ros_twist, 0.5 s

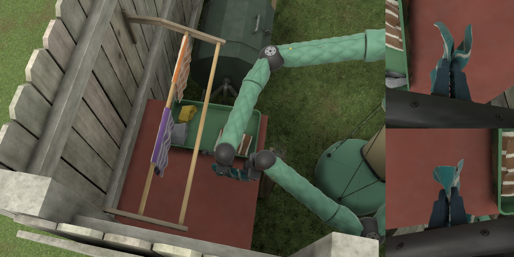R 958 -189 185, 6 -4 -100, -55 -84 0, 5. L 867 -126 189, 28 -20 -94, 55 83 -2, 4. Base. Camera 1178 289 1820, -10 -40 -91, -91 41 -8

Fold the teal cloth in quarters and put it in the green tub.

right_twist: {linear: {x: -0.125, y: -0.184, z: 0.017}, angular: {x: 0.00, y: 0.00, z: -0.06}}
right_gripper: {position: 0.007}
left_twist: {linear: {x: -0.123, y: -0.180, z: 0.018}, angular: {x: 0.03, y: 0.01, z: -0.05}}
left_gripper: {position: 0.001}
cmd_vel: {linear: {x: 0.000, y: 0.000}, angular: {z: 0.003}}
